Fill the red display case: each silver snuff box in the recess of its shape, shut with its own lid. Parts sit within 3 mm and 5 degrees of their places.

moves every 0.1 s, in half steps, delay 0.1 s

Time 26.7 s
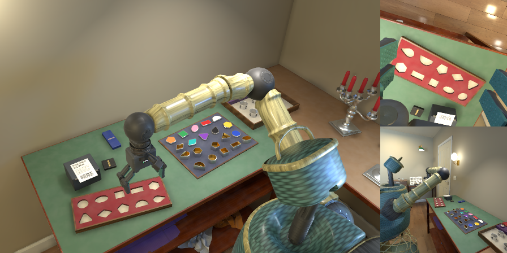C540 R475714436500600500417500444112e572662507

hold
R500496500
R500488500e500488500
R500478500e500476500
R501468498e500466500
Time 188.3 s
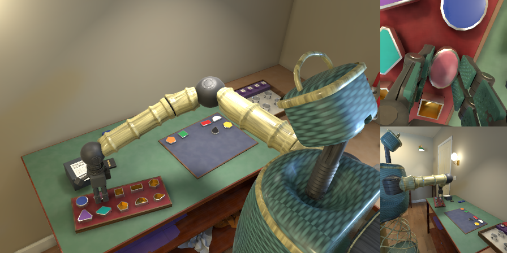C540 R427776469500600500464500593036e530677512

R500502500500500500507
R500500500
hold
hold
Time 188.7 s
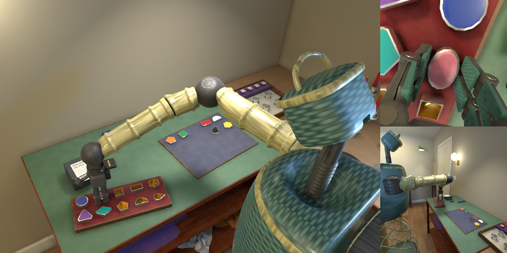C540 R427776469500600500464500593043e531677512

hold
hold
hold
R500482500
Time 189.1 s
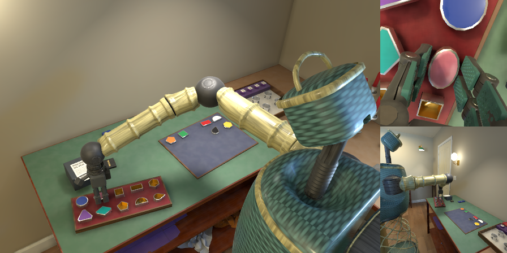C540 R427776469500600500464500593043e531676512

R502460501
R509436512500498500500
R520422526500496500510
R539430557500494500500
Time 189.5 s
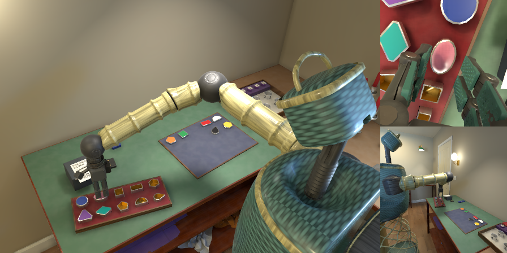C540 R429764472500600500463500593043e535669515

R557450582500494500500
R568476599499494497500
R573492603499492497500
R573500603500490500500e588504557
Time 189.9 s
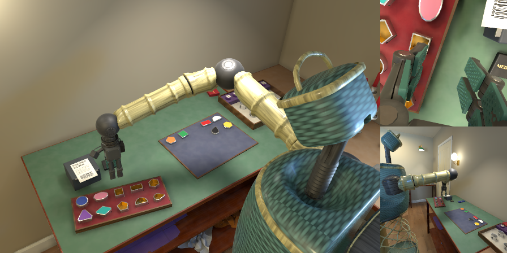C540 R443757492500600500458500591053e552664527

R571500602500490500500
R572500601501490498500
R571500602501490498500
R571500602501490498500
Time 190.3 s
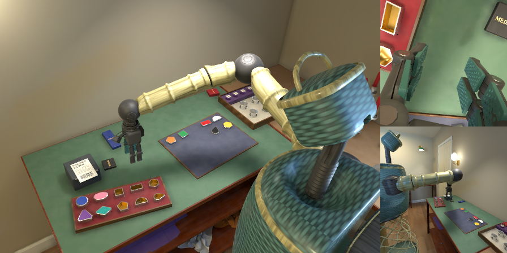C540 R459757515500600500451500587053e572664538

R571500602500492500500
R571500602500492500500
R571500602500490500500
R570498600501492498500e575510521
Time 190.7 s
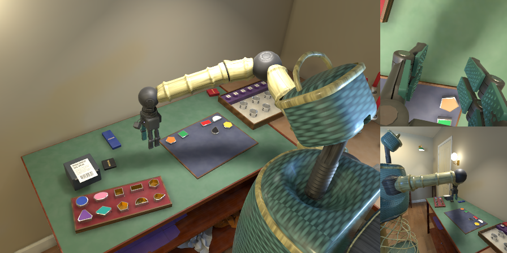C540 R473757534500600500446500584053e586665543

R569502597501492498500
R562516586
R554530575502496501500
R538544554502496501500
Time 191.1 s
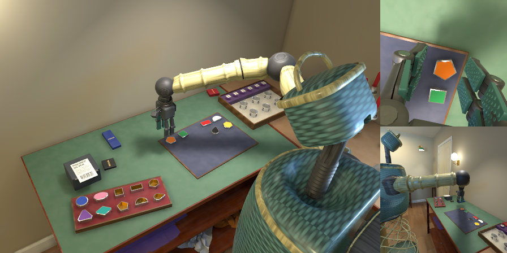C540 R489760557500600500441500581053e604668548

R523554536501496498500
R511554517501498498500
R505544508
R504532501
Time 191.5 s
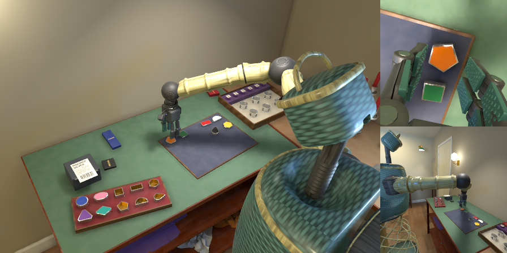C540 R493772562500600500440501580053e605674548

R500520500
R498510499
hold
hold
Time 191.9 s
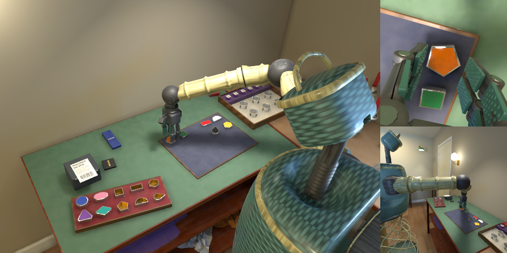C540 R493774563500600500440500580053e605675548

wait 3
R499498497
hold
hold
R498500499
hold
hold
R501508498
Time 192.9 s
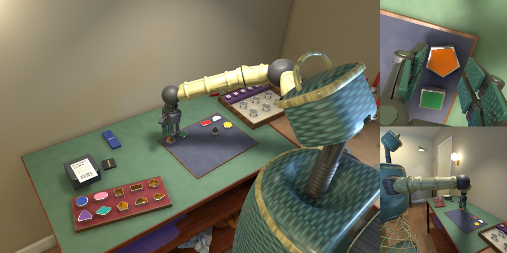C540 R493774562500600500440500580053e604675548

R499520497
R498526499
R500526500
R500518500
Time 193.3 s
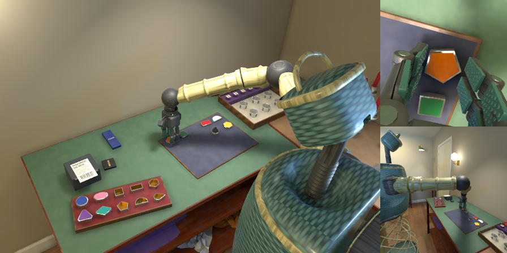C540 R493780562500600500440500580053e603677548

R500512500
hold
hold
R501498498500500500485
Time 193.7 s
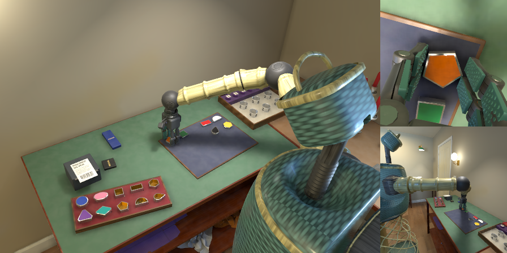C540 R493781562500600500440500580053e603678548

hold
R498500499
hold
hold
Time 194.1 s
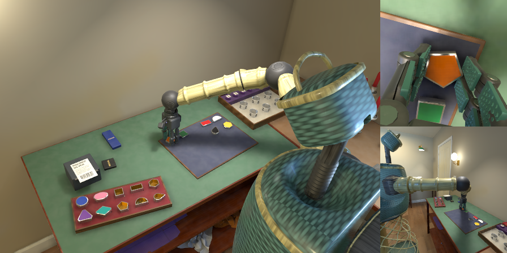C540 R493781562500600500440500580045e603678548

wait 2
R501482498
R499462491
R487444466500502500500e503478499
R474440431500504500500
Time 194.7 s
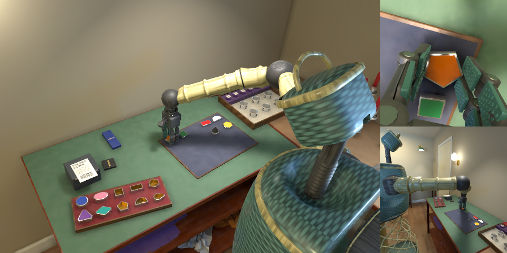C540 R492776561500600500440500580045e604675548

R463454402500506500500
R457472384500508500500
R455486377500510500500
R453492377498512499500
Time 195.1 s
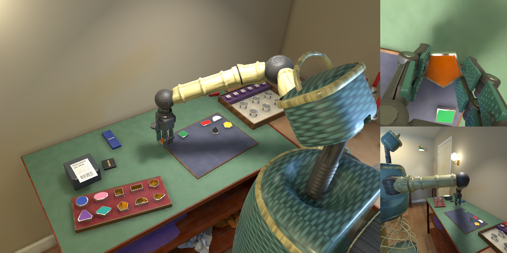C540 R484767539500600501444499583045e595669546

R453496377498512499500
R453500377498512499500e433496480
R454500375500512500500e427504478
R454500375500512500500e421498471
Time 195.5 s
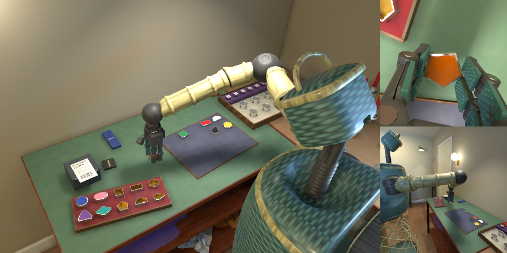C540 R474767511500600500453500588045e580668541

R455500377500512500500e419492466
R456500380498510499500e423500466
R458500387497508501500
R461504397499508502500
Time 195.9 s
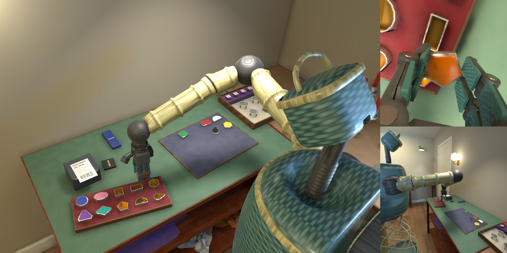C540 R463767484501600500460500592045e562667533

R466504411500506500500
R470506423500504500500
R478508439
R484510452
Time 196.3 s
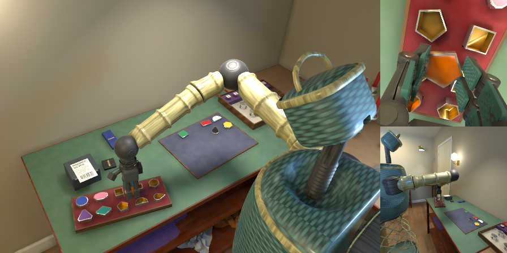C540 R456768465500600500464500593045e549667526

R490512469
R493512483
R498508495
hold
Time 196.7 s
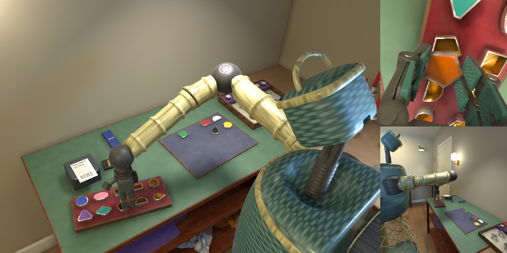C540 R454771459500600500464500593045e545669523

hold
hold
hold
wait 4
R491502497
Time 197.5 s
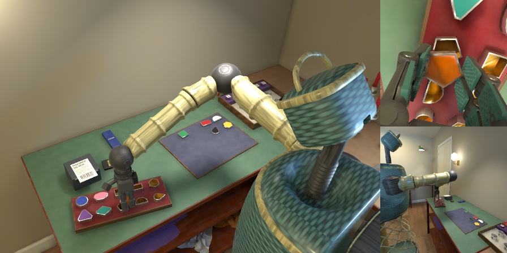C540 R454771460500600500464500593045e545669523

R482504491
R480506491
R486508493
R492510497
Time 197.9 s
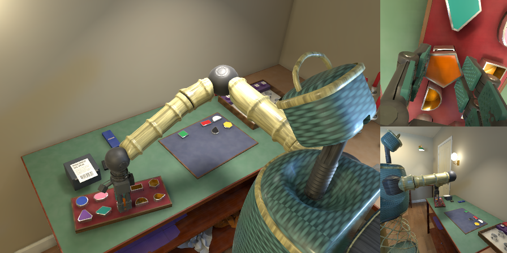C540 R450772458500600500464500593045e542670521

R498510499
R500510500
R501512498
R501516498
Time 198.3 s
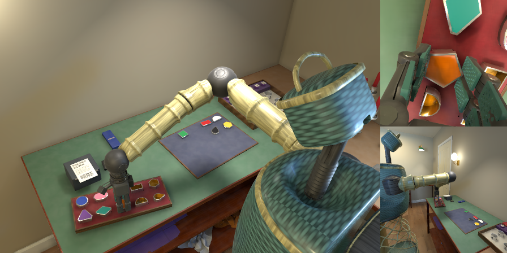C540 R450775458500600500464500593045e541671521

R500520500
R500516500
hold
hold
R500506500500500500510
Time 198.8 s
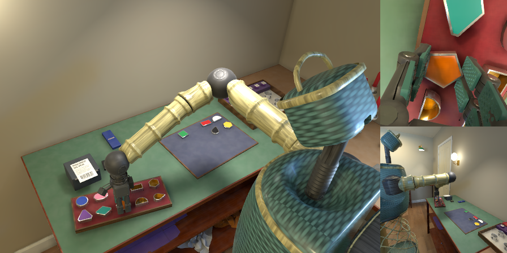C540 R450776458500600500464500593045e541672521

R500500500500500500507
hold
hold
R501498498
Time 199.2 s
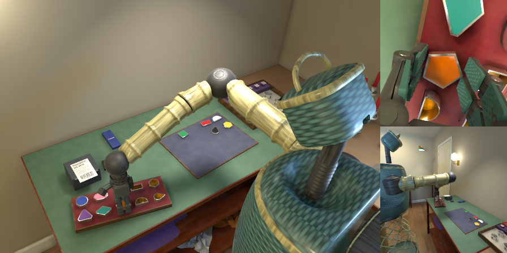C540 R450776458500600500464500593053e541672521

hold
hold
hold
R501484503
R505468510
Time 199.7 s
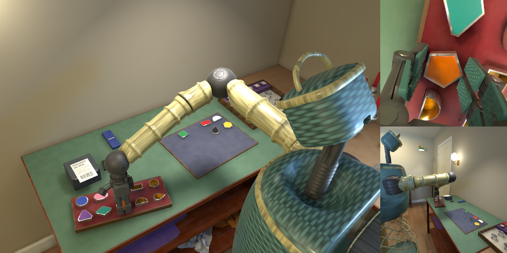C540 R450775458500600500464500593053e542671521

R519464537500498500500
R535470568500496500495e558486540
R546480595500494500500e577494551
R552488608498492499500
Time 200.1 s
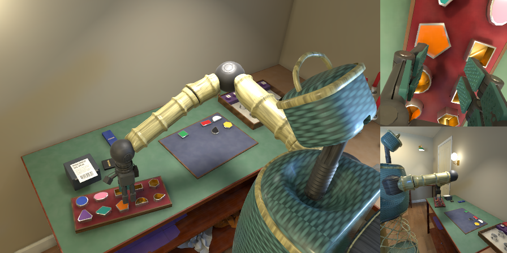C540 R455768469500600500462500592048e549668526

R554492611498490499500
R554496609500488500500
R554498609503488499500
R555500611501488498500
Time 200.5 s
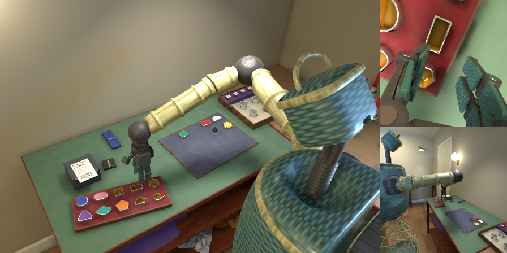C540 R469767496500600500453500588048e573667539

R555500611500488500500
R554500611500488500500e583510528
R554500611501488498500e577512523
R554502609503486499500
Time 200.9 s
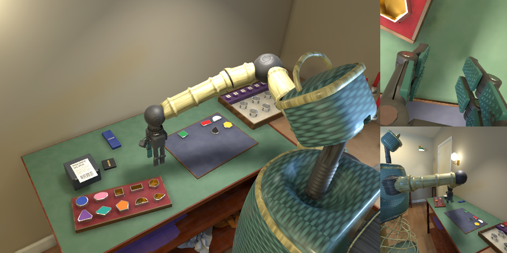C540 R482767521500600499445501584048e592668545

R554500611502486501500
R554498609500488500500
R554500609500490500500
R551502606502490501500
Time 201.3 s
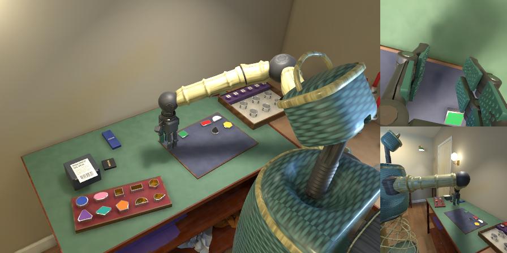C540 R494767546500600499437500578048e607669548

R548506598503492499500
R542506585501494498500e537518505
R536510572500496500500e528518504
R531514562502496501500e525514503
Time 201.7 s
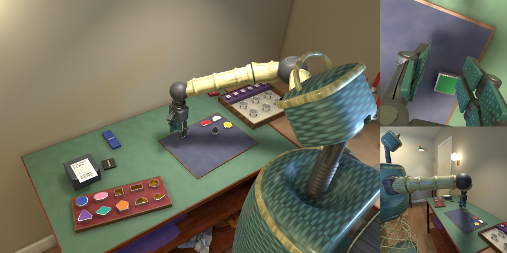C540 R503769565500600499433501575048e616673549

R525516549e516510502
R517518536
R510518520
R505516510
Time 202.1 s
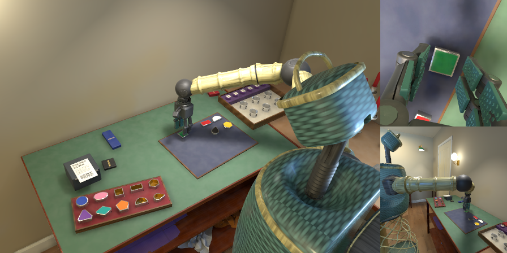C540 R508773574500600500433500574048e618675549

hold
hold
R499498497
hold
hold
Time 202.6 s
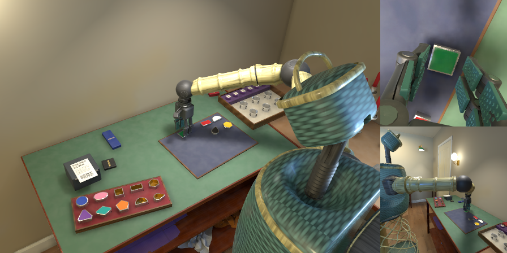C540 R508774574500600500433500574048e618675549

hold
hold
R499498497
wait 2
R498500499
hold
R500504500
R501514498
R501522498
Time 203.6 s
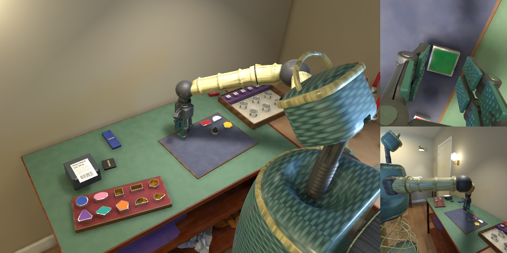C540 R508775574500600500433500574048e618676550

R500526500
R500524500
R501518498
R499508497
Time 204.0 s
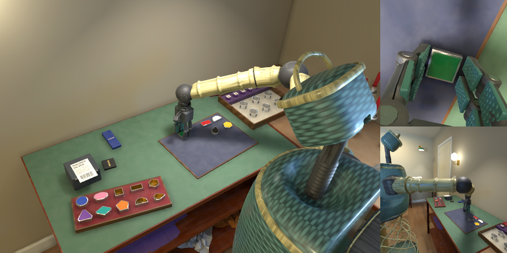C540 R508780574500600500433500574048e617678550

R498502499
hold
R500500500500500500485
hold
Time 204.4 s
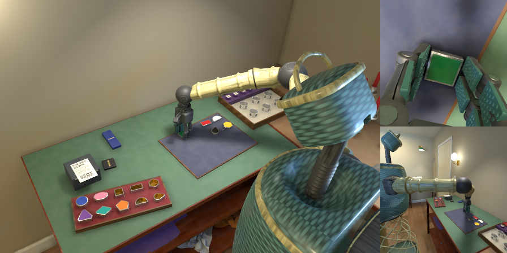C540 R508781574500600500433500574048e616678550

hold
hold
hold
R501498498500500500492
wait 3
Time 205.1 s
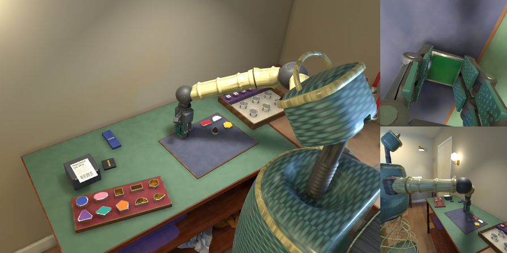C540 R508781574500600500433500574040e617678550

R498482499
R496464494
R482448472500502500500
R468444446500504500500
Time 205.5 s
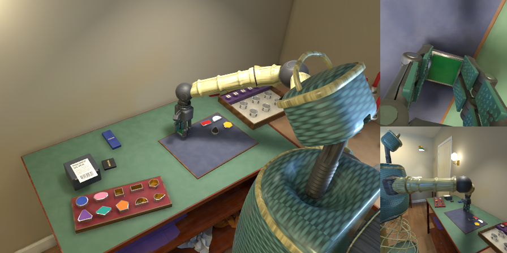C540 R506775572500600500433500574040e617675549

R452454421501508498500
R442470402499510497500e455480494
R437482397498512499500e447488494
R436490394500512500500e441490492
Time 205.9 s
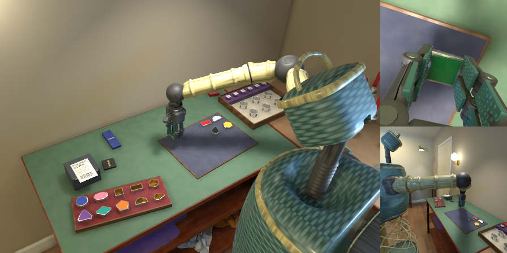C540 R494767552500600500439500579040e608670548

R434494393500512500500e434490489
R434498393500514500500e426494486
R436500394498516499500
R437502392497514501500
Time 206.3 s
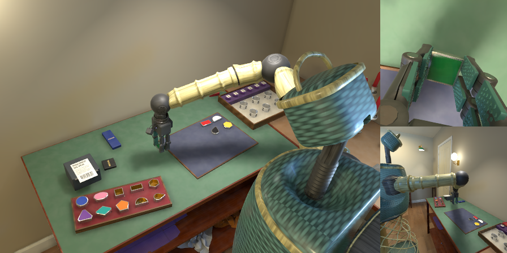C540 R480767529501600500448500585040e591668545

R436498394499514502500
R436498394500514500500
R436500396500512500500
R439502399500512500500e419504466
